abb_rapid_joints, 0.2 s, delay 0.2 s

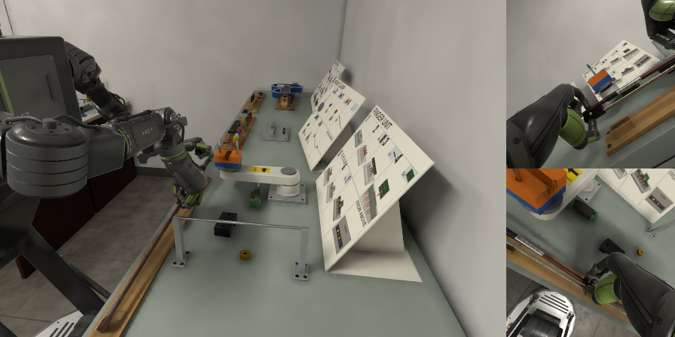R joints 79 13 -95 100 64 -80 92, 400 49 50, -39 8 -92, 92 0 -39, 1, tips 15 38 124, 23 54 125, 6 54 125, -10 40 61, -21 40 55. L joints -29 53 -15 124 -73 -33 110, 411 279 54, 77 -5 -63, -63 9 -77, 11, tips 17 -29 106, 18 -64 108, 6 -45 63, -10 -42 56, -22 -42 51. Torso joints 457. Base. Camera 673 -617 470, -12 90 -42, 99 14 1
T_ROB_R: MoveAbsJ [78.8,13.5,-95.2,99.9,63.9,-79.8,91.6], vmax, fine, tool0;
T_ROB_R: g_MoveTo 1.3;
T_ROB_R: Set_thumb [15.2,37.9,123.7];
T_ROB_R: Set_index [23.1,54.1,125.4];
T_ROB_R: Set_middle [5.8,54.4,124.5];
T_ROB_R: Set_ring [-9.6,40.0,60.8];
T_ROB_R: Set_little [-20.7,39.9,54.9];
T_ROB_L: MoveAbsJ [-28.5,53.3,-15.4,124.1,-73.2,-33.1,109.9], vmax, fine, tool0;
T_ROB_L: g_MoveTo 10.8;
T_ROB_L: Set_thumb [17.5,-28.6,106.5];
T_ROB_L: Set_index [17.7,-64.1,107.5];
T_ROB_L: Set_middle [6.5,-44.7,62.9];
T_ROB_L: Set_ring [-10.1,-42.0,56.0];
T_ROB_L: Set_little [-22.1,-42.2,50.7];
Set_torso [456.9];
Set_base [0.0,0.0,0.0];

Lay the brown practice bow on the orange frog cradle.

T_ROB_R: g_MoveTo 0.0;
T_ROB_R: Set_thumb [17.3,55.0,116.9];
T_ROB_R: Set_index [21.3,45.1,122.0];
T_ROB_R: Set_middle [5.5,47.4,120.8];
T_ROB_R: Set_ring [-9.6,41.0,57.6];
T_ROB_R: Set_little [-20.8,39.9,52.5];
T_ROB_L: g_MoveTo 11.2;
T_ROB_L: Set_thumb [17.7,-27.5,106.6];
T_ROB_L: Set_index [17.7,-65.3,107.7];
T_ROB_L: Set_ring [-10.0,-41.1,56.0];
T_ROB_L: Set_little [-21.7,-42.2,50.5];
Set_base [0.0,0.1,0.0];
